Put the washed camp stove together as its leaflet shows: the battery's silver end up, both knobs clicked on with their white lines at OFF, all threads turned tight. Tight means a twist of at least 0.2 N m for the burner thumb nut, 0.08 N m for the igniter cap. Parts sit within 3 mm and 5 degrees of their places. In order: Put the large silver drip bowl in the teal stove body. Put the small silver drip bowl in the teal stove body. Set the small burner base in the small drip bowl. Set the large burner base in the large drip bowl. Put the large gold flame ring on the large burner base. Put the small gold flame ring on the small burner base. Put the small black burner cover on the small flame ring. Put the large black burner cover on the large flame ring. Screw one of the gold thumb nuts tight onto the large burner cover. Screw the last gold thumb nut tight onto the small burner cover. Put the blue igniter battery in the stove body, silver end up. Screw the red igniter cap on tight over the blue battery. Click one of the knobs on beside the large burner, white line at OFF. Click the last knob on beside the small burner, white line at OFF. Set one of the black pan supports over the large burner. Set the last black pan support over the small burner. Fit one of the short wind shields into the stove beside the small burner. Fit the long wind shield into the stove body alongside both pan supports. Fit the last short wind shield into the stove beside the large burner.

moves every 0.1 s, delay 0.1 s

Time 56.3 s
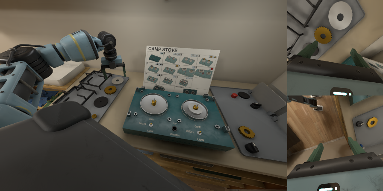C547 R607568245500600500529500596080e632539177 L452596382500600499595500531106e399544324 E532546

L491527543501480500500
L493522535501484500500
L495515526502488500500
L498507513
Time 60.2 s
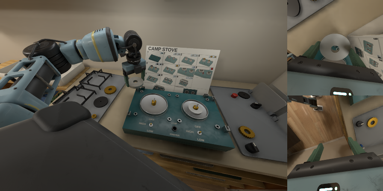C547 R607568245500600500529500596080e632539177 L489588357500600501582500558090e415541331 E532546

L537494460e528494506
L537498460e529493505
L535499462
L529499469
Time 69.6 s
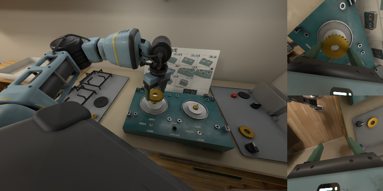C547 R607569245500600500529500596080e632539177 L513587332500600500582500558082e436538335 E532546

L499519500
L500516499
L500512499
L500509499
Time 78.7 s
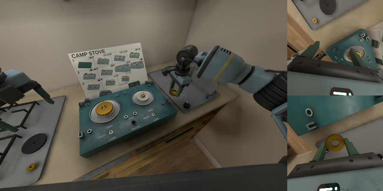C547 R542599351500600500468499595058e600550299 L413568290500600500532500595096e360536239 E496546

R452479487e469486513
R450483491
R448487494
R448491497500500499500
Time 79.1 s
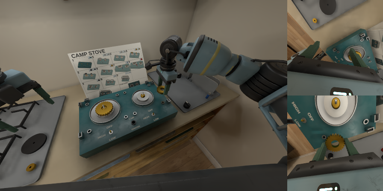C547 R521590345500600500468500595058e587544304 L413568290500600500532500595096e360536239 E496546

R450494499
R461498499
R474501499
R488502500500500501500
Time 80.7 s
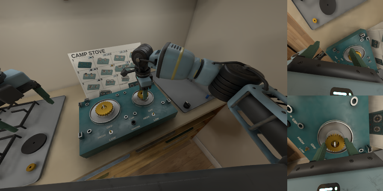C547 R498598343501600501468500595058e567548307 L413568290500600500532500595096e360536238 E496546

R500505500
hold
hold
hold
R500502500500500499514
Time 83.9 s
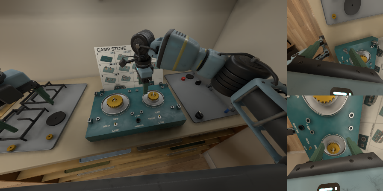C547 R498586343500600500468500595072e566542307 L413568290500600501532499595096e360536239 E496546

B500464566
B500463567
B500463567
B500464565
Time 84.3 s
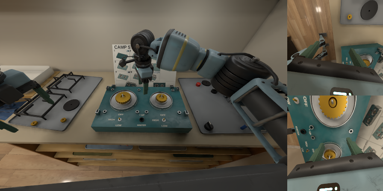C547 R498586343500600500468500595072e566542307 L413568290500600501532499595096e360536239 E496546

B500464563
B499466560
B499468557
B500471552
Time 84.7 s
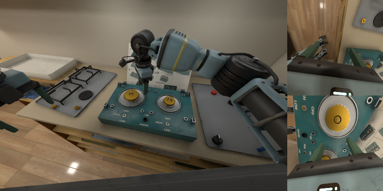C547 R498586343500600500468500595072e566542307 L413568290500600500532499595096e360536238 E496546

B500474546
B499478540
B499481534
B500485527
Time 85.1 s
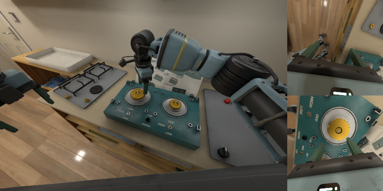C547 R498586343500600500468500595072e566542307 L413568290500600500532500595096e360536238 E496546

B500489520
B500493513
hold
hold
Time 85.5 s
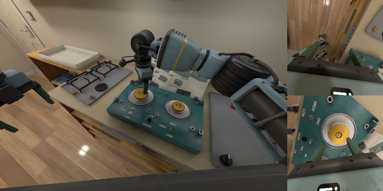C547 R498586343500600500468500595072e566542307 L413568290500600500532500595096e360536238 E496546

hold
hold
hold
E497500
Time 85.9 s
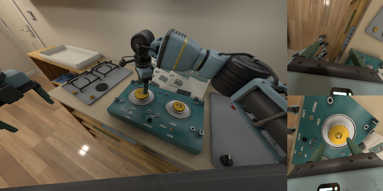C547 R498586343500600500468500595072e566542307 L413568290500600500532500595096e360536239 E496546

E481500
E451500
E420500
E399500
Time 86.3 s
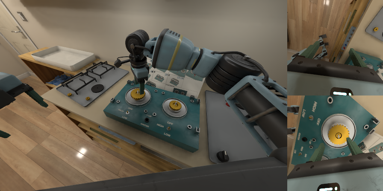C547 R490586342500600500461500592072e560542312 L408568283500600500525500597096e360536228 E492546

E399500
E421500
hold
hold
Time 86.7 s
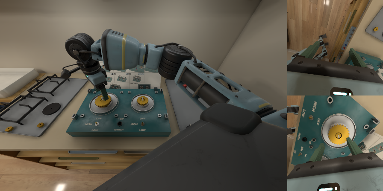C547 R445586328500600500427500569072e522542329 L394568241500600500484500599096e372536171 E468546

hold
hold
hold
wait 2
R512500504500502500506
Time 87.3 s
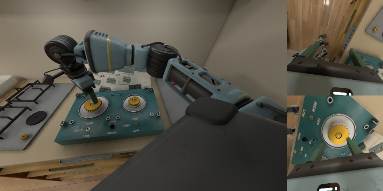C547 R438586324500600500423500564072e515542330 L394568234500600500477500597096e376536162 E464546

R526501509500504500500
R539501514500505500500
R546501516500506500500
R549501518499507500500
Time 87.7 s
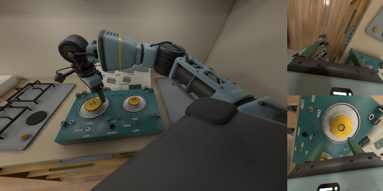C547 R448586328500600500426499567078e525543335 L394568234500600500477500597096e376536162 E464546

R549501518499507499500
R548501519500507499500
R548502520500508499500
R548503520499508500500
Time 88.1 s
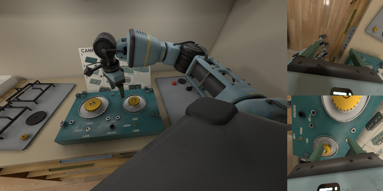C547 R469587336499600500434499575078e546544341 L394568234500600500477500597096e376536162 E464546

R547503520499507500500
R546505522500507499500
R545508522500507499500
R545510522500507500500e542501492
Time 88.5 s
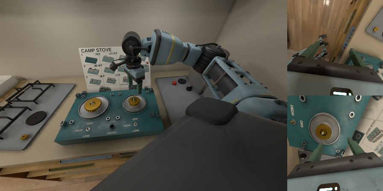C547 R490588346500600500443500582078e566546341 L394568234500600500477500597096e376536162 E464546

R545510524500507500500
R544510524500507500500
R544511525500507500500
R543512525500507500500
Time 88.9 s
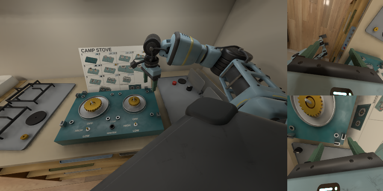C547 R510593356499600500452500588078e585547337 L394568234500600500477500597096e376536162 E464546

R543512525500507500500
R543512526500507500500
R542511527500507499500
R542511528501507499500
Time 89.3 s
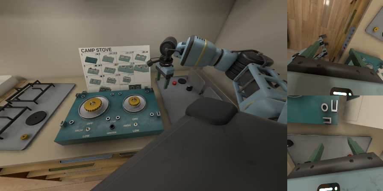C547 R529598368499600500461500592078e598549331 L394568234500600500477500597096e376536162 E464546

R542512528501507500500
R541512528500507500500
R541512530500507500500e508499494
R541511531501507500500e505498496
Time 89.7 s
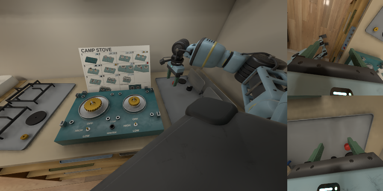C547 R547603380500600499472500596078e604550327 L394568234500600500477500597096e376536162 E464546

R540511530501507500500e501499500
R540512530501507500500
R537510530501507500500
R530508525501505500500
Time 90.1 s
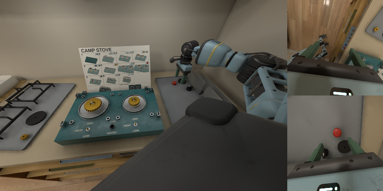C547 R565608394499600500482500598078e605550327 L394568234500600500477500597096e376536162 E464546

R520506517500503499500
R510503509500502499500
hold
hold
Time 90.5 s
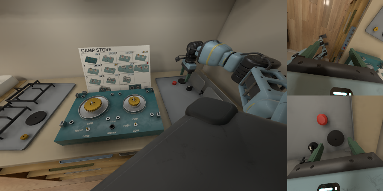C547 R575611402500600499488501599078e601551329 L394567234500600500477500597096e376536162 E464546

hold
hold
R499509501
R499519501
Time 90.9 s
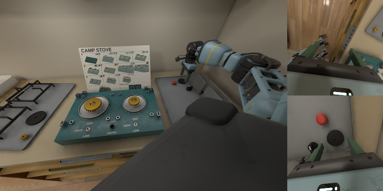C547 R575611402500600500488500599078e601551329 L394567234500600500477500597096e376536162 E464546

R499520500
R499515500
R500508500
hold
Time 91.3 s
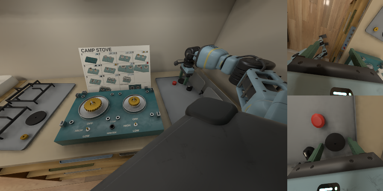C547 R574619402500600500488500599078e600553330 L394567234500600500477500597096e376536162 E464546

hold
R500500500501500500469
hold
hold
hold
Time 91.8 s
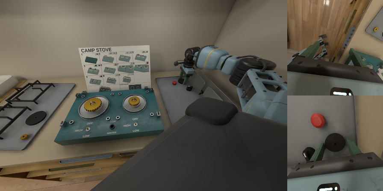C547 R575619402500600501488499599061e601553329 L394567234500600500477500597096e376536162 E464546

hold
hold
R500493500500500500490
R498484498
R490476492
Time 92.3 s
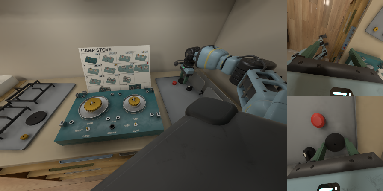C547 R575618402500600500488500599059e601553329 L394567234500600500477500597096e376536162 E464546

R480473484499500500500
R470477476
R463483471
R460487469
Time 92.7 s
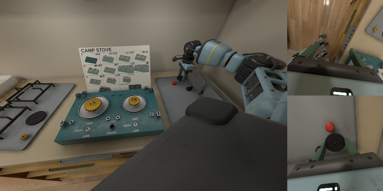C547 R566608395500600500488500599059e604550327 L394567234500600500477500597096e376536162 E464546

R460488468
R460488468
R459487468e493496505
R459487468e490495507
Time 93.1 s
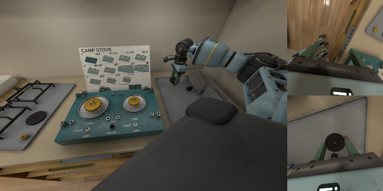C547 R549602382500600501488499599059e605549327 L394567234500600500477500597096e376536162 E464546

R460487468499500500500
R460488468
R460487469
R460487469499499500500
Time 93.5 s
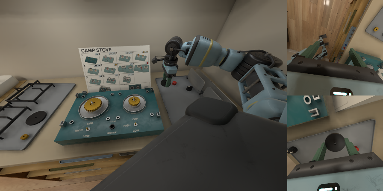C547 R531597367500600501488499599059e600548330 L394568234500600500477500597096e376536162 E464546

R461487469
R460488469e472495513
R461489469e471494512
R460490469e467496512
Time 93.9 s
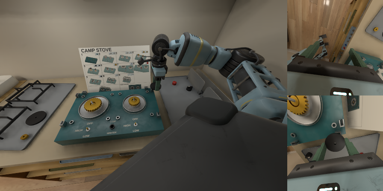C547 R514591354500600500487500599059e589547336 L394568234500600500477500597096e376536162 E464546

R460490469e464496511
R460491469e461496510
R462492471e461496507
R471497477e469499505
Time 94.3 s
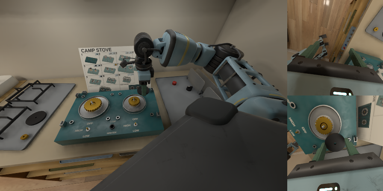C547 R496587339500600500487500599059e573545340 L394568234500600500477500597096e376536162 E464546

R481501485500500500500e481500503
R492504493e490501501
hold
R500500500
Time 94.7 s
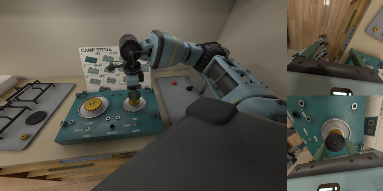C547 R487587332500600501487499599059e563545342 L394567234500600500477500597096e376536162 E464546

hold
hold
R499506501
R498512501
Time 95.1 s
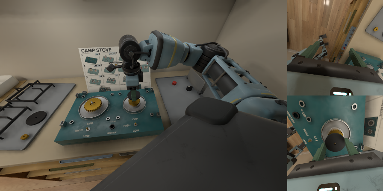C547 R487587332500600500487500599059e563545342 L394568234500600500477500597096e376536162 E464546

R498512501500500499500
R499509500
R500510500
R501512500
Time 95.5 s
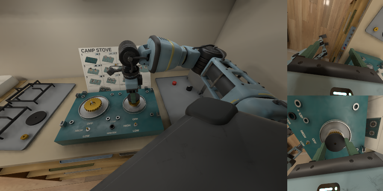C547 R486592332501600500487500599059e562547342 L394568234500600500477500597096e376536162 E464546

R501511500
R500508500
R499504500
hold
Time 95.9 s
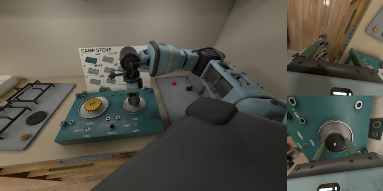C547 R486596333500600501487499599059e563549342 L394568234500600500477500597096e376536162 E464546

hold
R500503500500500500518
hold
hold
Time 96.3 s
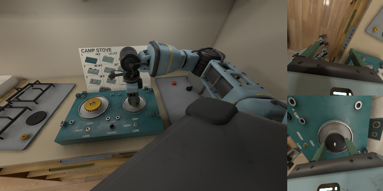C547 R486597333500600501488499599066e563550342 L394568234500600500477500597096e376536162 E464546

hold
hold
hold
R500488500
R502475500
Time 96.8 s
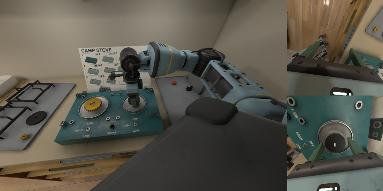C547 R486597333500600501487499599077e563550342 L394568234500600500477500597096e376536162 E464546

R510467500
R521467499
R533471500499500500500
R541478500
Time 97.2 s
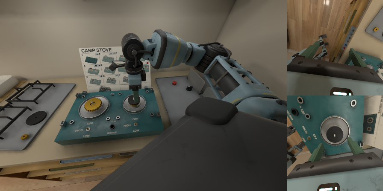C547 R491584333500600501488499599077e567544341 L394568234500600500477500597096e376536162 E464546

R545482500
R545482500e542493487
R543482500e540493485
R542483500e539494483
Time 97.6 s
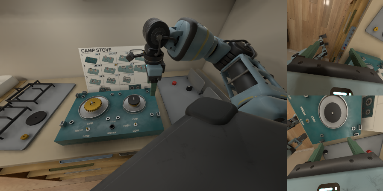C547 R510575333500600500488500599077e584542337 L394568234500600500477500597096e376536162 E464546

R533487500e529498486
R522491500
R511495500
R503498501500500500500
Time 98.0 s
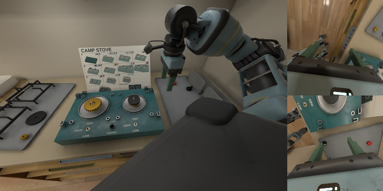C547 R524569333500600500488500599077e598540331 L394567234500600500477500597096e376536162 E464546

hold
hold
B500500499
B499502493
B498505482
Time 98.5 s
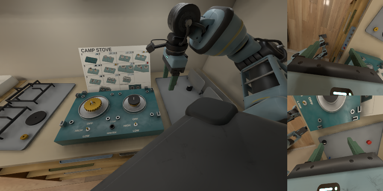C547 R525568333500600500488500599077e598540331 L394567234500600500477500597096e376536162 E464546

B498508469
B497511457
B496514447
B495516438
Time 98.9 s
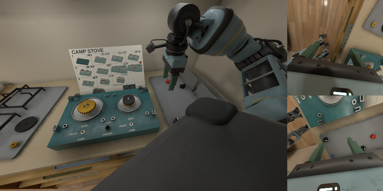C547 R525568333500600500488500599077e598540331 L394567234500600500477500597096e376536162 E464546

B494517432
B494519428
B495519426
B495519426
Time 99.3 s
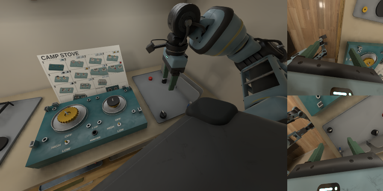C547 R525568333500600500488500599077e598540331 L394567234500600500477500597096e376536162 E464546

B495518429
B495517434
B495515441
B496513451
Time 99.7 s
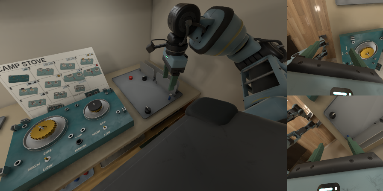C547 R525568333500600500488500599077e599540331 L394567234500600500477500597096e376536162 E464546

B497510462
B498506473
B499503485
hold
